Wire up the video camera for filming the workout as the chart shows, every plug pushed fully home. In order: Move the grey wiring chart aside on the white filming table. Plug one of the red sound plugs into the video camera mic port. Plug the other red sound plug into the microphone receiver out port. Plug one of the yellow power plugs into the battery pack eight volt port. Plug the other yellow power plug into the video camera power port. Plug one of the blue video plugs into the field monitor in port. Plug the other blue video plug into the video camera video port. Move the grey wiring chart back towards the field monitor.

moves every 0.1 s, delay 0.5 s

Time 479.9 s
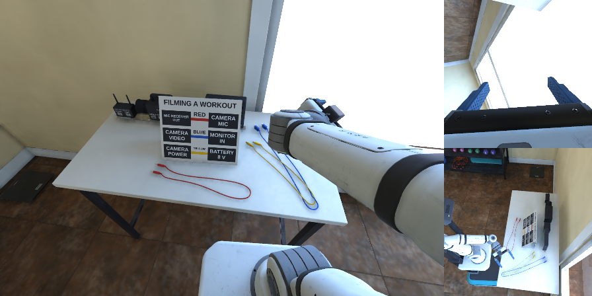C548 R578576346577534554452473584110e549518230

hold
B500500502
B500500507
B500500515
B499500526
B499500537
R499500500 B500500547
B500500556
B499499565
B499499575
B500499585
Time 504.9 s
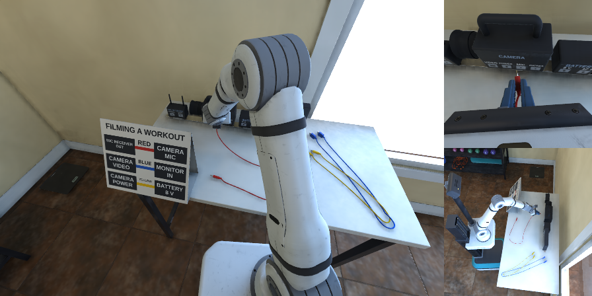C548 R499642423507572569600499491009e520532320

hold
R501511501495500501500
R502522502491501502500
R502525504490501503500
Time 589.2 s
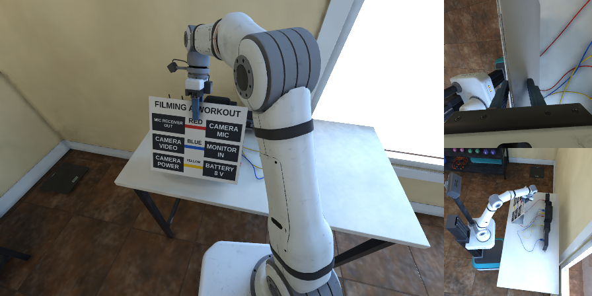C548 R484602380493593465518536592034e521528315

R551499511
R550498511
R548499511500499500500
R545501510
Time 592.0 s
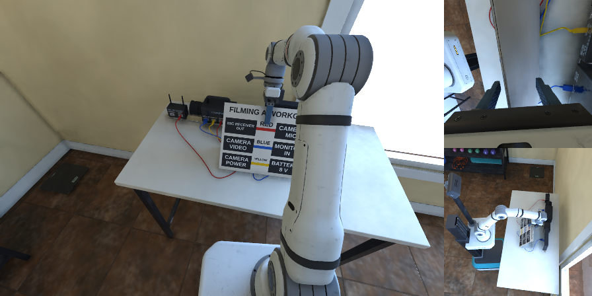C548 R547618394494594465515535592066e545533326

R500469508504500500500
R498472502507500500540
R495476494510500499540
R493479485511500499540
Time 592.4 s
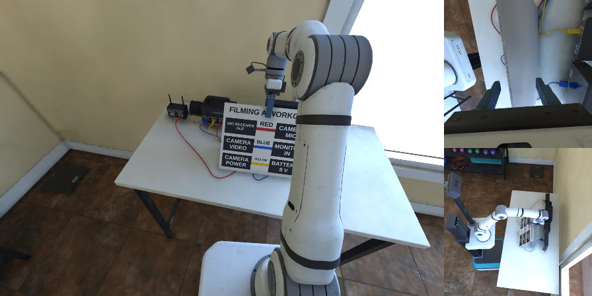C548 R547610397494594465515535592066e545533326

R492482473509500500500
R491485462506500500500
R491489454500500500500
R491493450494500500500
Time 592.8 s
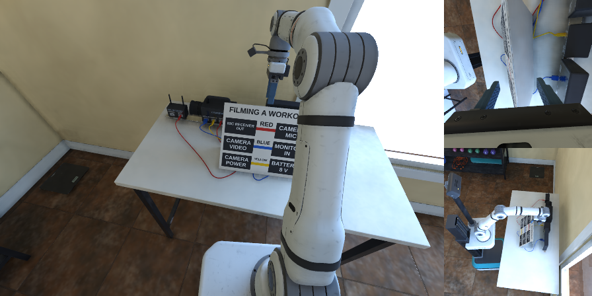C548 R547597400494596473515528595074e545532324

R493496452490500501500
R495497457489500501500
R497497466490500500500
R498498475491500500500
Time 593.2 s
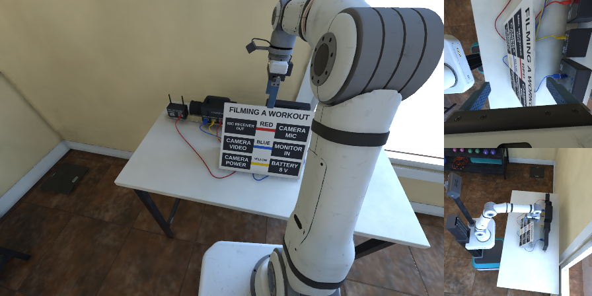C548 R543590387495599484515517597109e543521306

R498499487
R499500496
hold
hold
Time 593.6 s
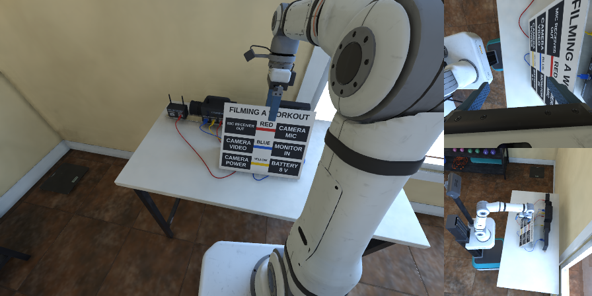C548 R540588367494596471515529594109e542516293

hold
hold
hold
hold
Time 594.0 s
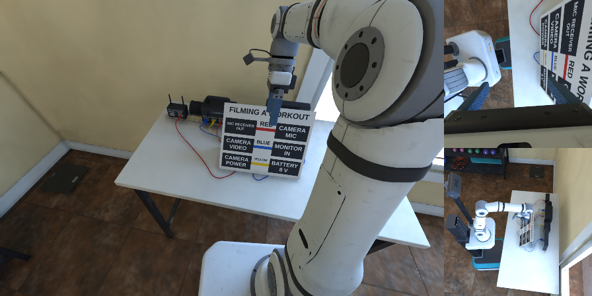C548 R540588362494594466515535593109e542515290

hold
hold
hold
hold
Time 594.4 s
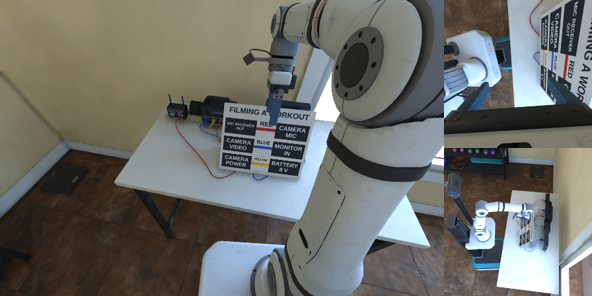C548 R540588362494594466515535592109e542515290

hold
hold
hold
hold
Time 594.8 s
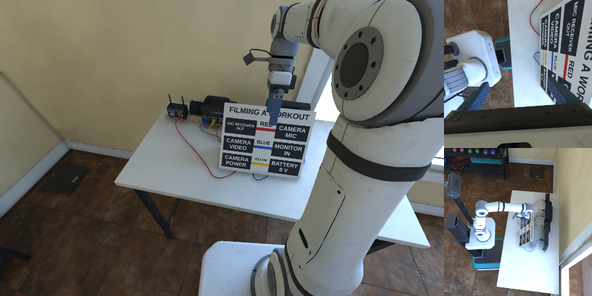C548 R540588362494594466515535592109e542515290

done
